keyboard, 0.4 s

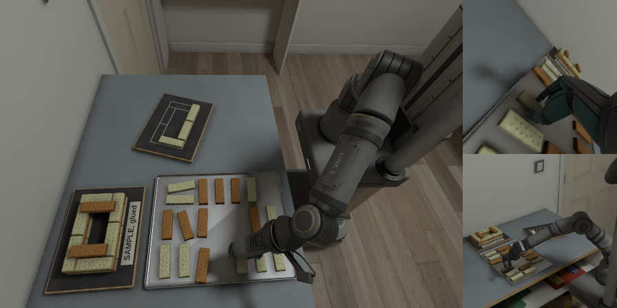R 62 613 120, -3 100 0, -100 -3 -4, 12, tips 12 22 105, 13 55 106, 5 37 62. Base. Camera 631, 5 83 55, 100 -6 0

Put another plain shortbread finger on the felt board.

> r2 x12 thumb 1 9 -2 index 2 -8 -2 middle 0 0 -4
